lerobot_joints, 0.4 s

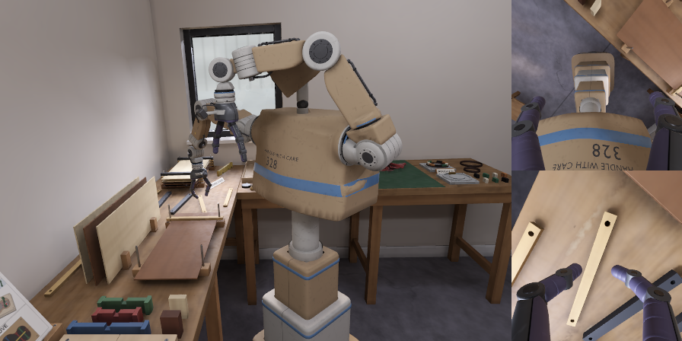R joints -11 108 -82 79 3 31 101, 33 -715 85, -2 4 -100, 99 -13 -2, 36, tips 0 -27 146, 0 26 147. L joints 164 -19 -128 78 -9 77 -44, 279 -52 465, 0 0 -100, 0 -100 0, 126, tips 0 75 146, 0 -74 147. Torso joints 617. Base. Camera 793 728 688, -59 -75 -29, -78 63 -5
{"right_j1.pos": -11.0, "right_j2.pos": 108.4, "right_j3.pos": -81.5, "right_j4.pos": 79.1, "right_j5.pos": 2.7, "right_j6.pos": 31.1, "right_j7.pos": 101.3, "right_grip.pos": 29, "right_thumb_x.pos": 0.0, "right_thumb_y.pos": -26.6, "right_thumb_z.pos": 146.3, "right_index_x.pos": 0.0, "right_index_y.pos": 26.1, "right_index_z.pos": 147.0, "left_j1.pos": 163.6, "left_j2.pos": -18.8, "left_j3.pos": -127.7, "left_j4.pos": 77.8, "left_j5.pos": -9.2, "left_j6.pos": 77.2, "left_j7.pos": -44.4, "left_grip.pos": 100, "left_thumb_x.pos": 0.0, "left_thumb_y.pos": 74.6, "left_thumb_z.pos": 146.0, "left_index_x.pos": 0.0, "left_index_y.pos": -74.1, "left_index_z.pos": 146.5, "t1.pos": 616.7, "forward.pos": 0.0, "left.pos": 0.0, "turn_left.pos": 0.0}

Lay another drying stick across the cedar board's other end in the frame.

{"right_j1.pos": -1.7, "right_j2.pos": 100.8, "right_j3.pos": -94.7, "right_j4.pos": 61.3, "right_j5.pos": 8.4, "right_j6.pos": 38.8, "right_j7.pos": 118.3, "right_grip.pos": 29, "right_thumb_x.pos": 0.0, "right_thumb_y.pos": -26.5, "right_thumb_z.pos": 146.2, "right_index_x.pos": 0.0, "right_index_y.pos": 26.4, "right_index_z.pos": 147.0, "left_j1.pos": 163.6, "left_j2.pos": -18.7, "left_j3.pos": -127.8, "left_j4.pos": 77.9, "left_j5.pos": -9.2, "left_j6.pos": 77.2, "left_j7.pos": -44.4, "left_grip.pos": 100, "left_thumb_x.pos": 0.0, "left_thumb_y.pos": 74.6, "left_thumb_z.pos": 146.0, "left_index_x.pos": 0.0, "left_index_y.pos": -74.1, "left_index_z.pos": 146.5, "t1.pos": 616.7, "forward.pos": -0.1, "left.pos": -0.2, "turn_left.pos": 0.0}
